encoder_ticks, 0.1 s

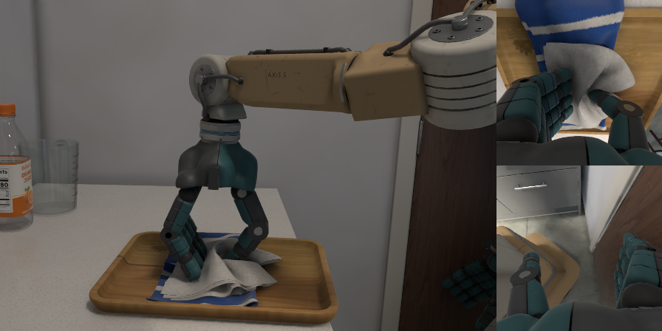R joints -23 8 64 80 -34 -15, 230 -226 621, 51 41 -75, 61 -80 -3, 156, tips 0 -96 181, 43 93 184, 14 93 184, -14 93 184, -43 93 184. L joints -2 61 89 60 -86 40, 374 593 947, 2 2 -100, -76 -65 -3, 31, tips 0 31 179, 43 -25 183, 14 -25 183, -14 -25 183, -43 -25 183. Torso joints 672. Camera -154 1108 1245, 65 -73 -21, -74 -67 3
1782,2138,2782,2963,1658,1873,156,0,-96,181,43,93,184,14,93,184,-14,93,184,-43,93,184,2026,2741,3063,2729,1064,2498,31,0,31,179,43,-25,183,14,-25,183,-14,-25,183,-43,-25,183,672

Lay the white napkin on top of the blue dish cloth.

1782,2138,2783,2962,1658,1875,156,0,-96,181,43,93,184,14,93,184,-14,93,184,-43,93,184,2030,2737,3053,2727,1065,2491,42,0,35,180,43,-31,183,14,-31,183,-14,-31,183,-43,-31,183,672
